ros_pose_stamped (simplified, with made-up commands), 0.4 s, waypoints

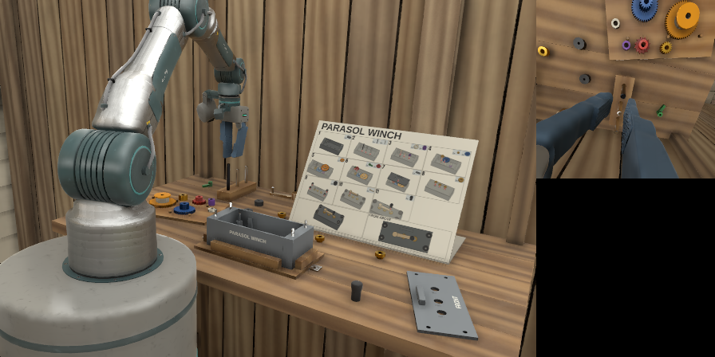R 598 335 141, 1 0 -100, -11 99 0, 22. Base. Camera -350 -740 465, 70 67 -27, 70 -72 4
pose: {position: {x: 0.5976, y: 0.3346, z: 0.1408}, orientation: {x: -0.057, y: 0.998, z: 0.001, w: 0.004}}
gripper: {position: 0.0216}
base: {forward: 0.0000, left: 0.0000, turn_left: 0.000}

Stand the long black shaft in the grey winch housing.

pose: {position: {x: 0.5888, y: 0.3325, z: 0.0991}, orientation: {x: -0.083, y: 0.997, z: 0.001, w: 0.003}}
base: {forward: 0.0001, left: 0.0000, turn_left: 0.000}
